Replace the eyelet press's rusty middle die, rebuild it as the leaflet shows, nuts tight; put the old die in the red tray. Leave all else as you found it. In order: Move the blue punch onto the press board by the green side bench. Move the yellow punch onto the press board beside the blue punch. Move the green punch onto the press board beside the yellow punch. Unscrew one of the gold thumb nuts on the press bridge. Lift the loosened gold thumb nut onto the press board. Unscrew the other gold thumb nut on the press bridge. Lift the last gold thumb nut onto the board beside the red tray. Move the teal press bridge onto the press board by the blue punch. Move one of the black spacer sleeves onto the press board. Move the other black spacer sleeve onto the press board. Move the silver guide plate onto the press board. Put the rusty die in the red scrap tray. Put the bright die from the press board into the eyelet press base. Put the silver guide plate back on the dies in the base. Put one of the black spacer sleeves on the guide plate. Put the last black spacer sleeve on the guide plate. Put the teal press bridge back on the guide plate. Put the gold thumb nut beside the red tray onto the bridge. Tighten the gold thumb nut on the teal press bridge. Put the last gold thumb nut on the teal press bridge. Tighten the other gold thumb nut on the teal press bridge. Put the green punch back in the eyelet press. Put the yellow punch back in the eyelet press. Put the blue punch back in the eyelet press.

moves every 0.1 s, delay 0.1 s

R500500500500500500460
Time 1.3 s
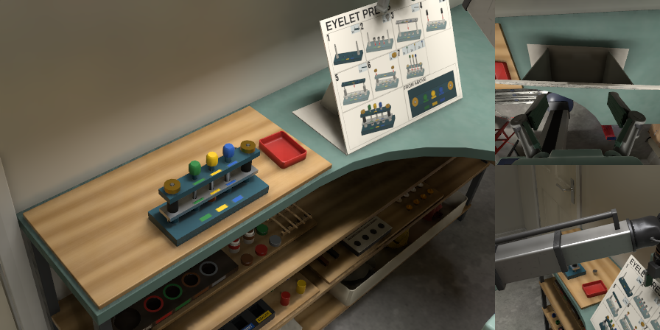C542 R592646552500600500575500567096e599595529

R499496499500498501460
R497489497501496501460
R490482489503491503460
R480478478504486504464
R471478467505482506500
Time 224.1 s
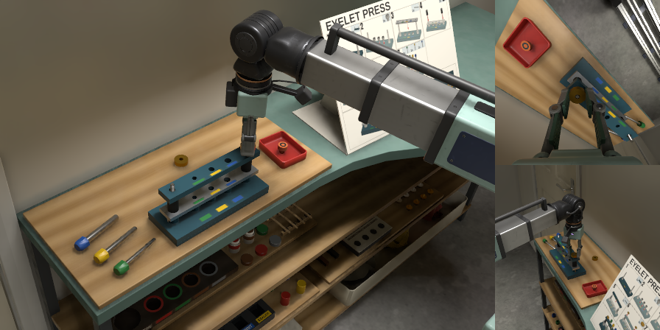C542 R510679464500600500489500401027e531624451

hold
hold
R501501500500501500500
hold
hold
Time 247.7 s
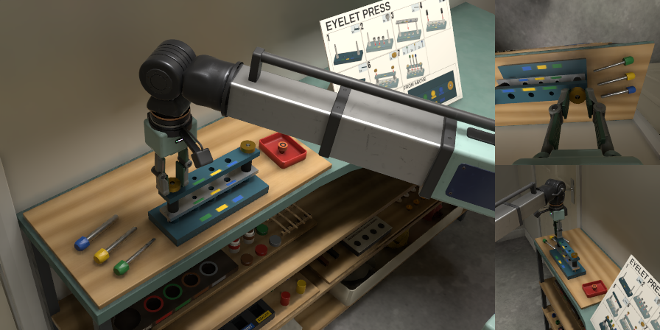C542 R477678434500600501422501437027e500623426

R500500500500504500500
R500500500500522500500
R500500500500543501500
R500500500500558501500
R500500500500566501500
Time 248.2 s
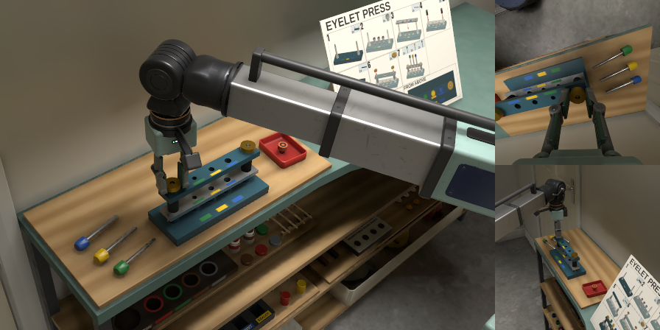C542 R477678434500600501408501461027e500623426

R500500500500568501500
R500500500500569501500
R500500500500569501500
R500500500500570501500
R500500500500570501500
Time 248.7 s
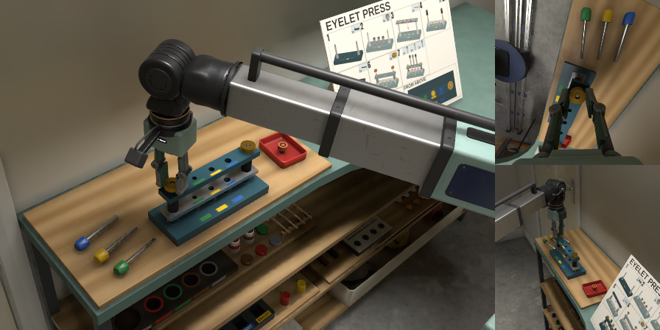C542 R477678434501600500415500553027e500623426

R500500500501570501500
R500500500501570501500
R501500500501570500500
R501500500501569500500
R501500499501569500500
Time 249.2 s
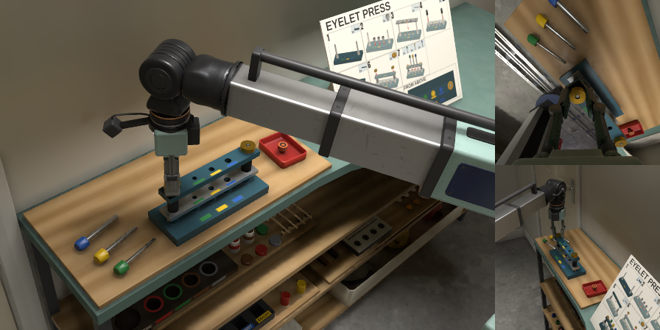C542 R476678434500600500497500600027e500623426

R501500499501569500500
R501500499501570500500
R501500499501570500500
R501500499500570500500
R500500499500570500500
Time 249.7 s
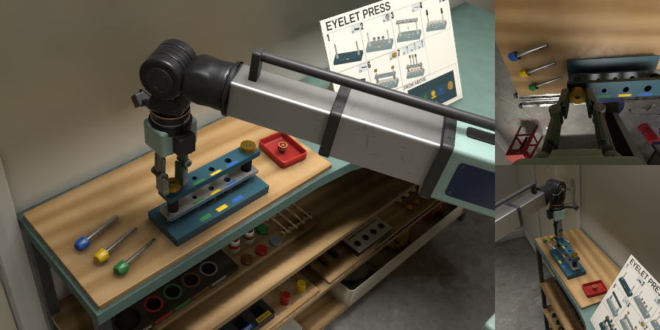C542 R477678435500600500582500558027e500623426

R500500499500570500500
R500500499500569500500
R500500499500569500500
R500500499500569500500
R500500499500570500500
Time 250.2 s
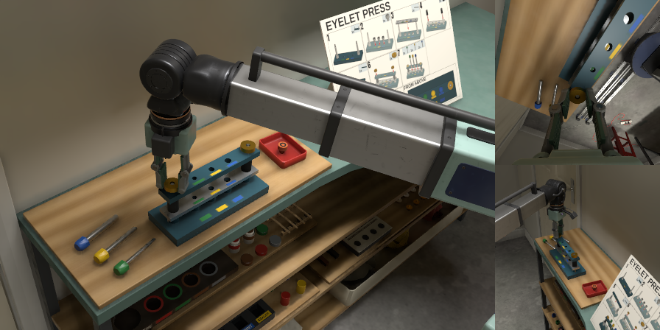C542 R477678435500600500594500465027e500623426

R500500499501570500500
R500500499501570500500
R500500499501570500500
R499500499500566500500
R499500499500548501500
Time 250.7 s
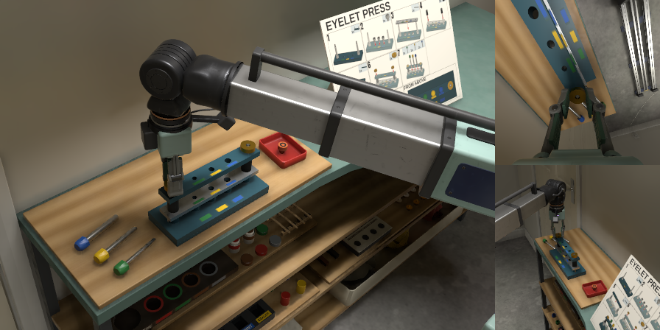C542 R477678434501600500522500403027e500623426

hold
hold
hold
hold
hold
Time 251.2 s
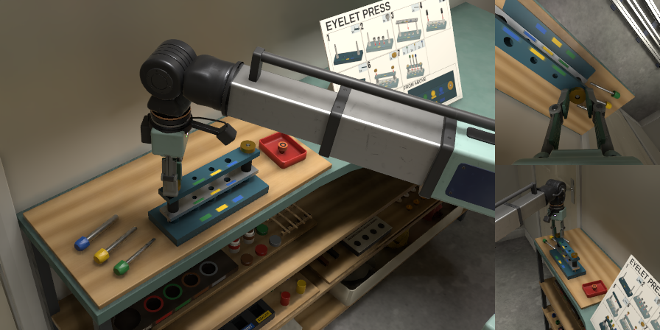C542 R477678434500600500490500401027e500623426

R499500499500500500511
hold
hold
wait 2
R500500500
hold
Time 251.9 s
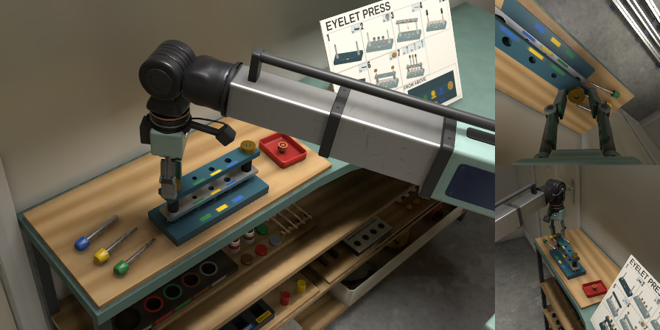C542 R476678434500600500490500401038e500623426

hold
R500500500500488500500
R500500500500467500500
R500500500500448500500
R500500500500437500500
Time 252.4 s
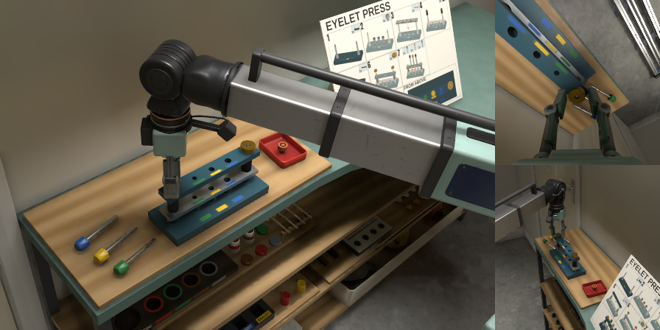C542 R477678434500600500510500400038e500623426

R500500500500433500500
R500500500500431500500
R500500500500430500500
R500500500500430500500
R500500500500431500500
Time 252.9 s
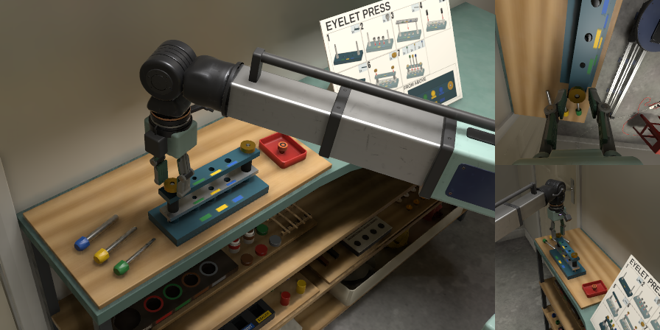C542 R477678434500600500587500450038e500623426

R500500500500431500500
R500500500500431499500
R500500500500430499500
R500500500500430499500
R500500500500430500500
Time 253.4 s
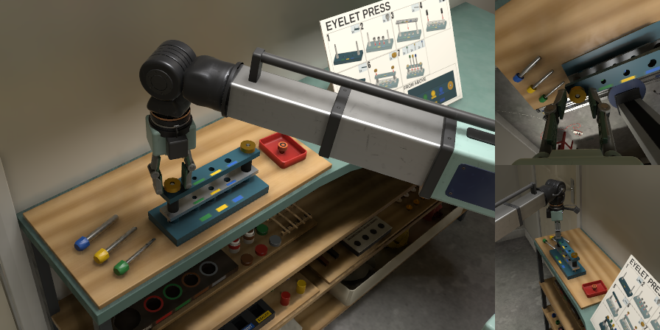C542 R477678434500600501590499544038e500623426

R500500500500430500500
R500500500500431500500
R500500500500431499500
R500500500500431499500
R500500500500430499500
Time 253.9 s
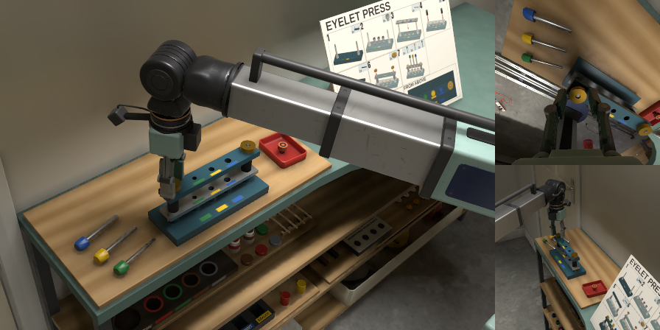C542 R477678434500600501513499599038e500623426

R500500500500430500500
R500500500500430500500
R500500500500431500500
R500500500500431499500
R500500500500430499500
